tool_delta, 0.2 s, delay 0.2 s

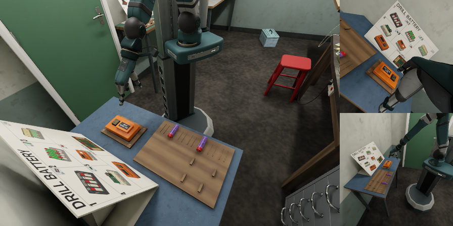R -190 381 478, -3 100 1, -53 -1 -85, 70, tips 15 -12 123, 16 102 125, 6 43 74. Base. Camera 522, -6 72 69, 100 8 0

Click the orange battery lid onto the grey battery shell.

R500470477501500500501t500500500i500504498m500500499
